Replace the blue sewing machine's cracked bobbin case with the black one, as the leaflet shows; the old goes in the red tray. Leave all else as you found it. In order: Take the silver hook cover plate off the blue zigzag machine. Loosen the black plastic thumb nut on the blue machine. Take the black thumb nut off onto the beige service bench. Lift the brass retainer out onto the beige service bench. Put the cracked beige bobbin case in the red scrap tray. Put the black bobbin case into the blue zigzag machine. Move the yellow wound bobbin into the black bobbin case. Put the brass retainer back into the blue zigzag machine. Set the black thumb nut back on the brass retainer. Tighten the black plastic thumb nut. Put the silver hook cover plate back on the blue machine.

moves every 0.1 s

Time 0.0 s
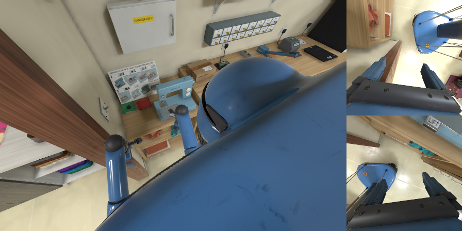C557 R514706353499600505552497585094e532654272 L441686295501600502535502406094e453652219 E454557

hold
B500497496
B498488487
B496476476
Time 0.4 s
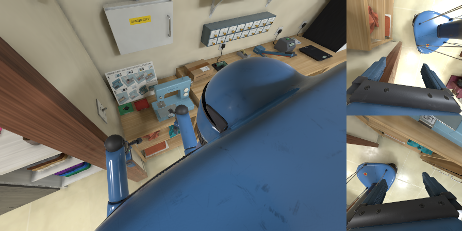C557 R515706353499600505552496585094e534654273 L442686296502600502535502406094e455652220 E454557

B494467467
B494462462
B493460460
B493463462
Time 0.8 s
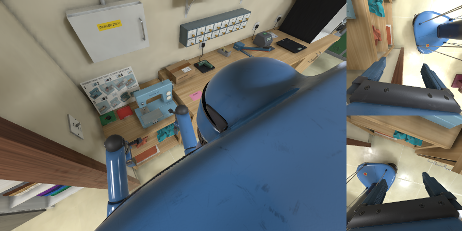C558 R513706352499600504552497585094e528654270 L441686294501600502535501406094e450652215 E454557

B495471469
B497481478
B499492490
B502498495
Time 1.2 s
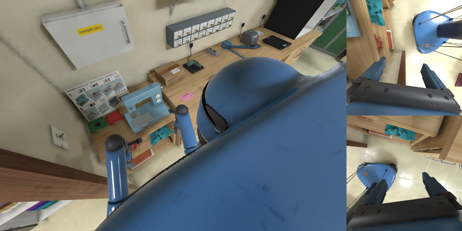C557 R513706353498600505552497585094e531654272 L441685295501600502535502406094e452652218 E454557

B507499492
B513498485
B519496478
B524494473
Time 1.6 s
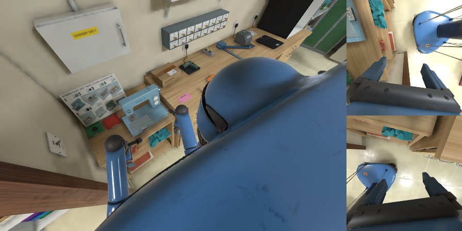C557 R514706353499600505552496585094e532654272 L441685295501600502535502406094e454652218 E454557

B528493468
B531493463
B534492460
B536492457
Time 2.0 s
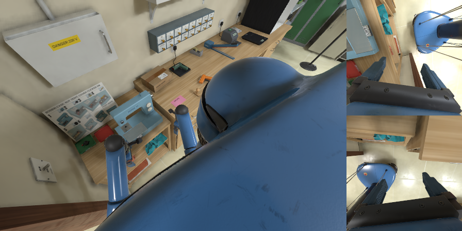C557 R514706353499600505552496585094e532654271 L441686295501600502535502406094e455652217 E454557

B538491455
B538491455
B537491456
B536491457
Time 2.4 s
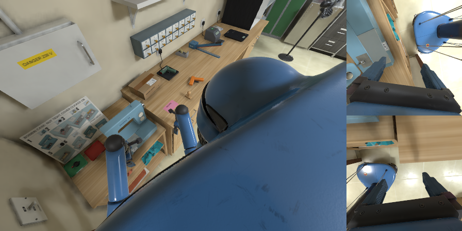C557 R514706352499600505552497585094e533654270 L441686295501600502535501406094e455652216 E454557

B534492460
B531493463
B527494467
B523495473
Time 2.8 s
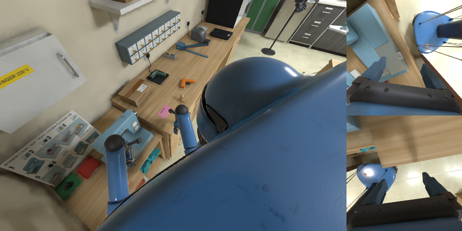C557 R514706353499600505552497585094e533654271 L441686295501600502535501406094e454652217 E454557

B518496479
B513497484
B507499491
hold
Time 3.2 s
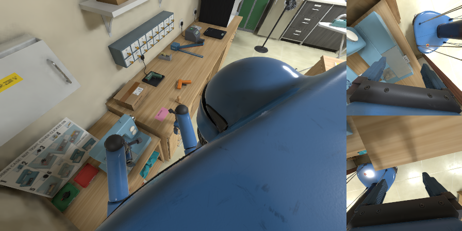C558 R514706352499600504552497585094e532654271 L441686295501600502535501406094e453652218 E454557

hold
hold
hold
hold
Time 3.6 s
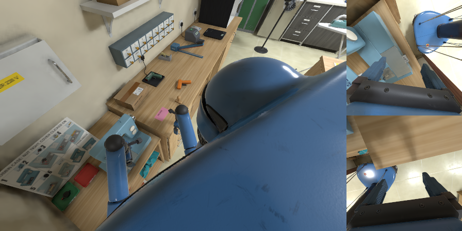C557 R514706353499600505552496585094e532654273 L441685295501600502535502406094e453652219 E454557

hold
hold
hold
hold
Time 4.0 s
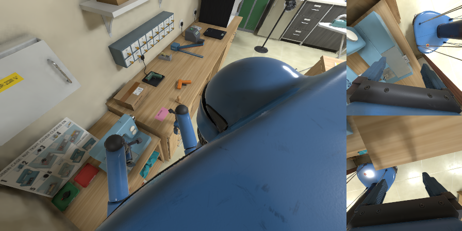C557 R514706353499600505552497585094e532654272 L441686295501600502535502406094e453652219 E454557

E505500
E523500
E553500
E586500
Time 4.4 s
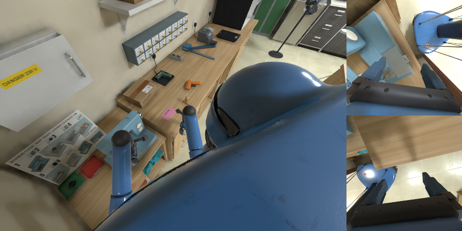C557 R525706351499600505559497580094e536654269 L447686300501600502527502404094e452652223 E459557

E614501
E633501
E639501
E631500
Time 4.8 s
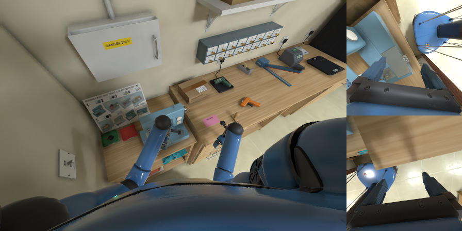C558 R591706316502600504595497531094e553654243 L499685319502600501466502406094e458652254 E494557

E611500
E580500
E546501
hold
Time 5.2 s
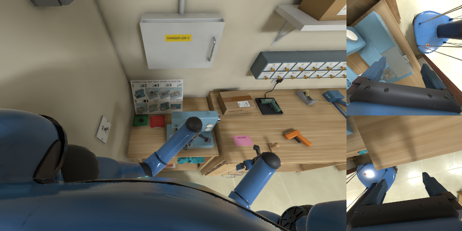C558 R615706281503600503600497498094e554654225 L529685315502600500437502423094e469652267 E514557

hold
hold
hold
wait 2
R496500501499493499466 L495501501500506500460
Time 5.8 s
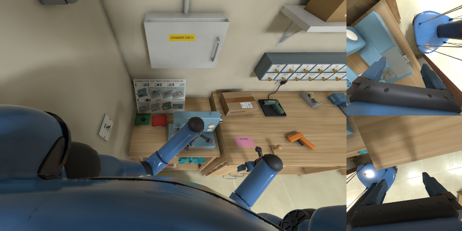C558 R616706280504600503600497496094e554654225 L530685315502600500436502424094e469652268 E515557

R491500502499485497500 L490502502500514500460
R484501504498474495500 L482504504501525500460
R479501506496464494500 L475506505501534500460
R476500508495459493500 L471508506501539501460
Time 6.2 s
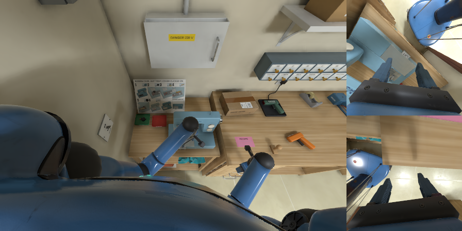C558 R610706281508600502596492527070e551653220 L524687316502600500416502445064e464653265 E515557

R476500510495457492500 L470508506501542501473
R477501510495456492500 L470508506501543501500
R478501510494456493500 L471508507501544501500
R478501512493456493500 L471508507501544501500
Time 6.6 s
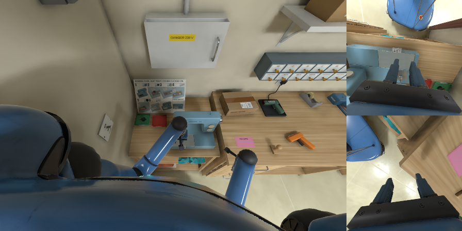C558 R599707286520598503549487586060e550652213 L509691320502600500401502515030e458653261 E515557

R477500513493456492500 L471508506501544501500
R475500514493456491500 L472509505501544501500
R473500516492456491500 L473509505500544501500
R472501516491457491500 L474509505500544501500
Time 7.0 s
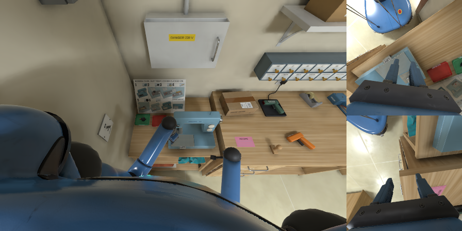C558 R588707292530595509482497598060e554652209 L497695322501600500433501574030e454654256 E515557

R472501516492457490500 L476510505501544501500
R471502515491457490500 L476510505501544501500
R470502513490457489500 L476509505500543501500
R471502513491458488500 L477509505500541501500
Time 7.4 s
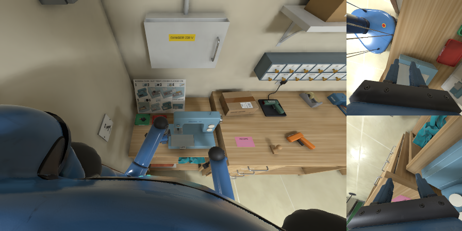C558 R575707299537591518426517565060e559652209 L486699324501600500493500600030e452654253 E515557

R471503511491458488500 L480508504500537500500
R471504509490458487500 L485506503500527500500
R472505507490458486500 L491503502501517501500
R474505504491458485500 L496501501501509501500
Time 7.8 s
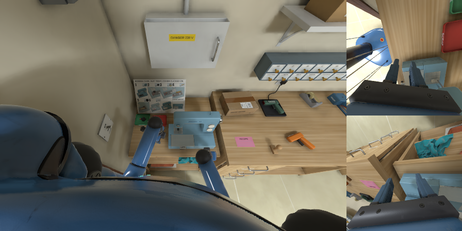C558 R562709303540586530409541504060e564652210 L479702326500600500535500594030e452654251 E515557

R476505501491458485500 L499500500500504500500
R479506498491459484500
R481506498491460482500 L500500500
R482505499492460481500
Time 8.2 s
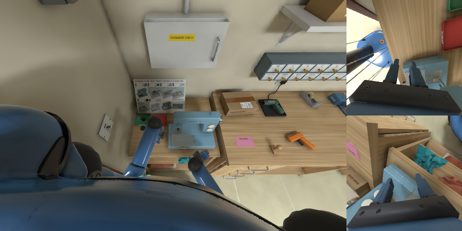C558 R552712303539581544439558446060e569651209 L478702326500600500539500592030e452654251 E515557

R482504501492459481500
R483503503493460480500
R485502505494463481500
R490501503496477488500
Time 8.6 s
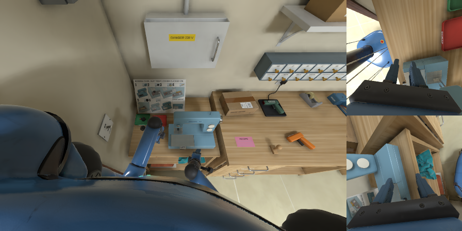C558 R545713304533576556493561421060e572651209 L478702326500600500539500592030e452654251 E515557

hold
hold
hold
R491501503498483491500
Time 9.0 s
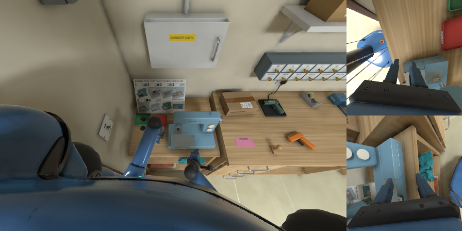C558 R544713305531575558508559419060e573651209 L478702326500600500539500592030e452654251 E515557

R482501506496466481500
R478502508497462477500
R475502508498462476500
R474502508498461475500
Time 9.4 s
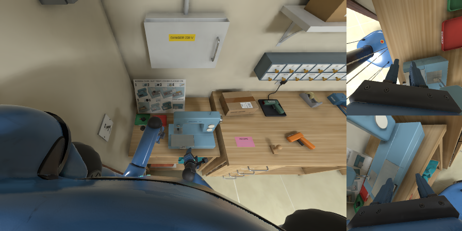C558 R536714307522571567559545434060e574651210 L478702326500600500539500592030e452654251 E515557

R474502508499462475500
R474503506501464476500
R476503505501467478500
R483502503501476484500
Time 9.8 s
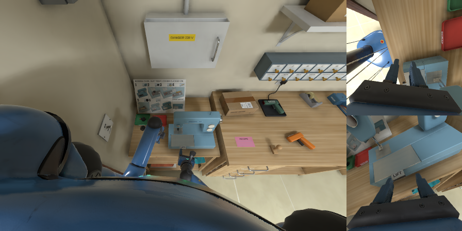C558 R523716311505565576598510485060e573651213 L478702326500600500539500592030e452654251 E515557

R490501502501485491500
R495500501500492495500
R498500500500497498500
hold
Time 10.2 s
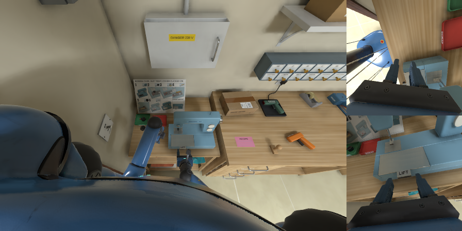C558 R520716311500564577600500500060e573651213 L478702326500600500539500592030e452654251 E515557

R500500500500500500500
hold
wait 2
R500504502
R500508504
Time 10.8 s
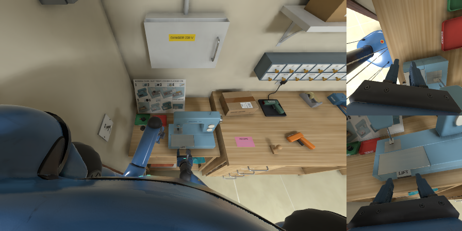C558 R520717312500564577600500500060e572651213 L478702326500600500539500592030e452654251 E515557

R499512508
R500514510
R500513510
R500510509
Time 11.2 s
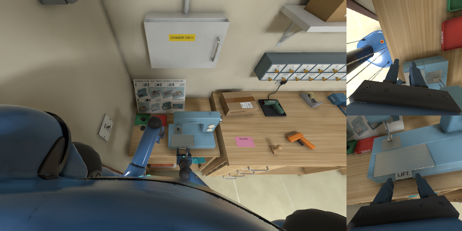C558 R520722316500564577600500500060e568652216 L478702326500600500539500592030e452654251 E515557

R500506507
R500503504500499500460
R500501502500499500460
R500501501500500500460
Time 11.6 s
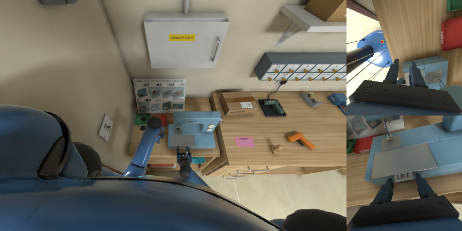C558 R520724318499564577600500501059e567653217 L478702326500600500539500592030e452654251 E515557

hold
R500500500500500500460
R500500500500500500490
R500500500500500500490
R500500500500500500490
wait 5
R500498500
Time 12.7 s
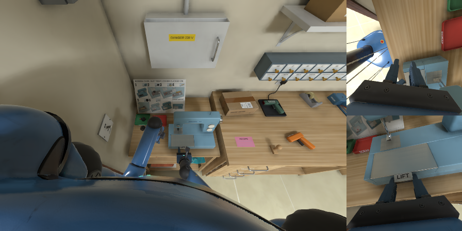C558 R520724318499564577600500501044e566653218 L478702326500600500539500592030e452654251 E515557

R500495499 L501500500
R502490498500502500500 L506500499
R507487496500504500500 L514501499
R514484494500507500500 L525503498
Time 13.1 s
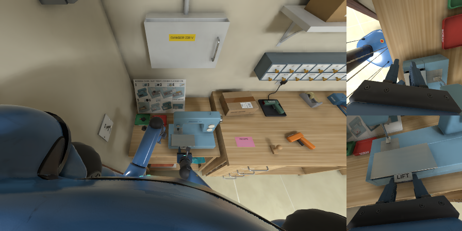C558 R521721317502565576600500498044e568652216 L482703326500600500539500592030e452654252 E515557

R521484491501511500500 L535504498
R527486490501515500500 L542504498
R530488491500517500500 L545505498
R531491492500517500500 L545506499
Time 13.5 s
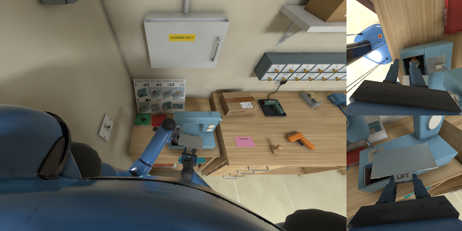C558 R532715313518565574597500477044e571651212 L499705325500600500539500592030e456654258 E515557

R531493493501518499500 L544507502
R531493493501518499500 L541509506
R531493494500517500500 L537511509
R532494494500517500500 L533512511
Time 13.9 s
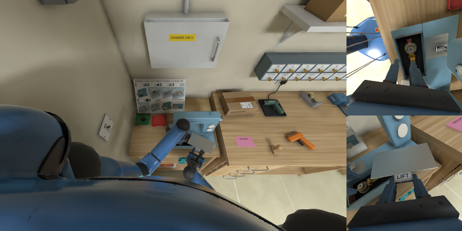C558 R546712310537565567588500452044e572651210 L517709327500600500539500592030e465652267 E515557

R534494495500518499500 L530513512
R538494497500518499500 L525513512
R542495499500517500500 L519511510
R544496500501517499500 L512507507
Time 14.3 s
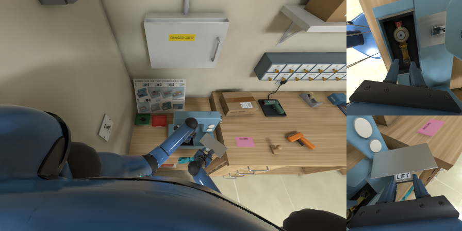C558 R563710309553565554571500430044e568651208 L529715332500600499539501592030e473649275 E515557

R545496501501517499500 L506504504
R546496506500513499500 L502502501
R545496514500509499500 L501501500
R545497522500506499500
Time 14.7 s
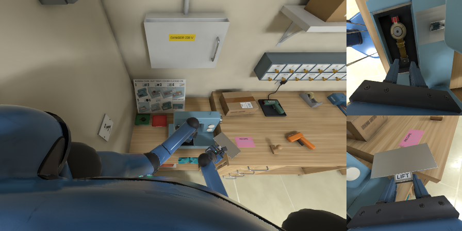C558 R584708312563565542556500417044e561652210 L531716333500600500539500592030e475649277 E515557

R545498527
R543498528
R538498526
R528498519
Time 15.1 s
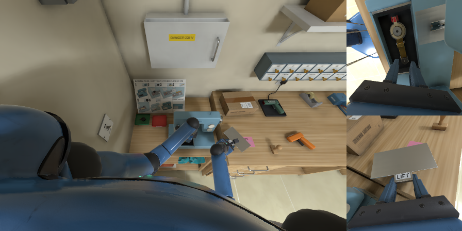C558 R603708323564565540553500416044e557654221 L531716333500600500539500592030e475649276 E515557

R517498512
R508498506
R503498503
hold
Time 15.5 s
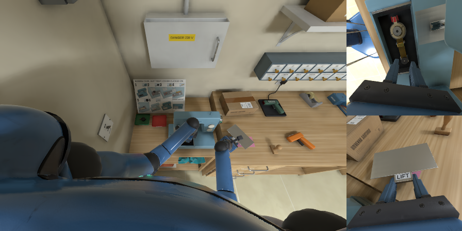C558 R608708326564565541554500416044e557654225 L531716333500600500539500592030e475649277 E515557

hold
hold
L500503500
L500506500
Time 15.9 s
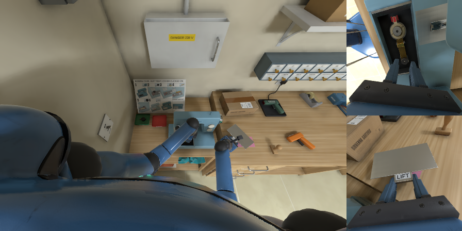C558 R608708327564565541554500416044e557654225 L530718333500600500539500592030e475649277 E515557

L500508500
L500510500
L500511500
L500510500
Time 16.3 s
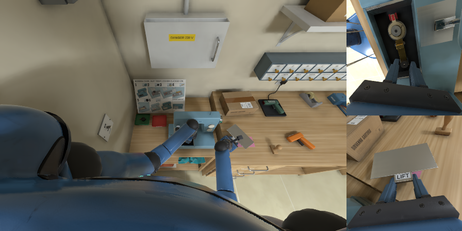C558 R608708327564565541554500416044e557654225 L531722333500600500539500592030e475648277 E515557

L500506500
L499503500500500500470
L499502500
hold
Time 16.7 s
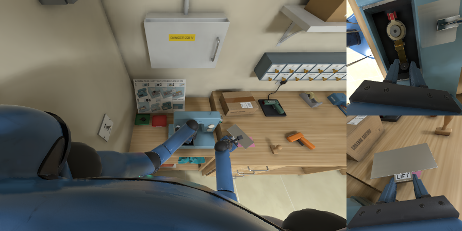C558 R608708327564565541554500416044e557654225 L530724333500600500539500592030e476648278 E515557

hold
L500500499
hold
hold
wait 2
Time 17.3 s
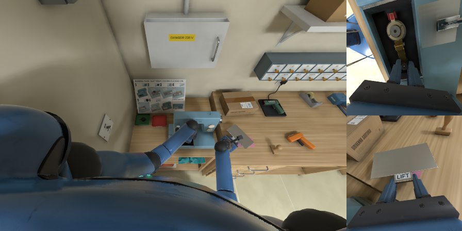C558 R608708327564565541554500416044e557654225 L531724333500600500539500592020e476648278 E515557

L500500500500477500500
L500500500500454500500
L500500500500446500500
L500500500500446500500
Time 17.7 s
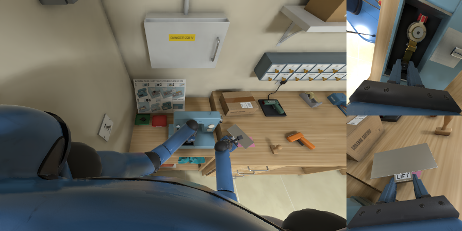C558 R608708327564565541554500416044e557654225 L531724334500600500474500596020e476648278 E515557

L500500500500447500500
L500500500500446500500
L500500500500446500500
L500500500500447500500
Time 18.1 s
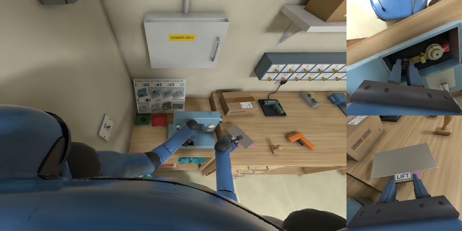C558 R608708327564565541554500416044e557654225 L531724333500600500411500546020e476648278 E515557

L500500500500446500500
L500501500500446500500
L500501501500446500500
L499501501500446500500
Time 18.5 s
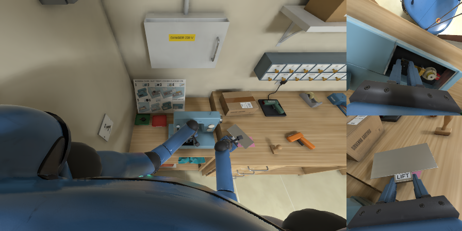C558 R608708327564565541554500416044e557654226 L531724334500600500406500465020e476648278 E515557

L499501501500447500500
L499501500500447500500
L499501500500446500500
L499501500500446500500
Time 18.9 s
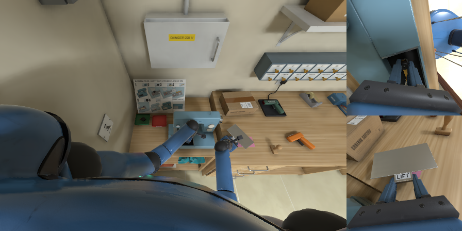C558 R608708327564565541554500416044e557654225 L531724333500600500462500408020e476648278 E515557

L499501500500446500500
L499501500500450500510
L499501500500468500507
L499500500500487500500
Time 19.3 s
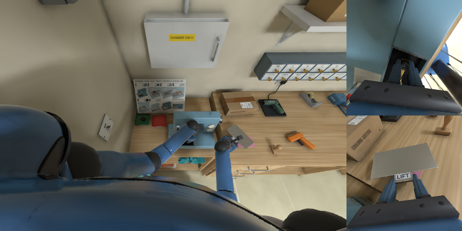C558 R608708327564565541554500416044e557654225 L531724334500600500521500402025e476648278 E515557

hold
hold
hold
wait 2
L500500499500523500500
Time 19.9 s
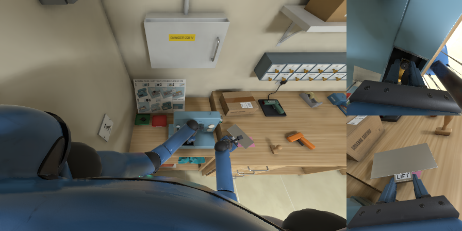C558 R608708327564565541554500416044e557654225 L531724334500600500522500402027e476648278 E515557

L500500500500546500500
L500500500500553500500
L499500500500554500500
L499500500500554500500
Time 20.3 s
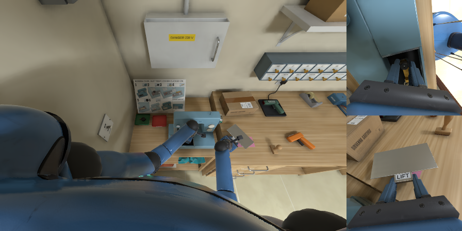C558 R608708327564565541554500416044e557654225 L531724333500600500448500414027e476648278 E515557

L500499500500554500500
L500499500500554500500
L500500500500553500500
L500500499500553500500
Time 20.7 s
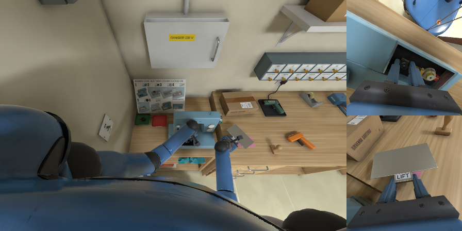C558 R608708327564565541554500416044e557654225 L531724334500600500402500480027e476648278 E515557

L500499499500554500500
L500500500500554500500
L500500500500554500500
L500499500500554500500
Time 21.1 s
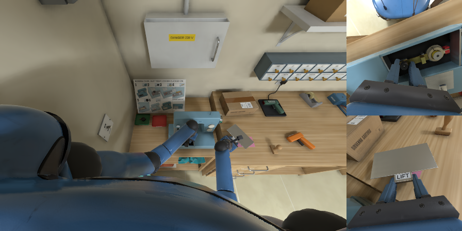C558 R608708327564565541554500416044e557654225 L531724333500600500419500559027e476648278 E515557

L500499500500553500500
L500500500500553500500
L499500500500554500500
L500500500501554500500
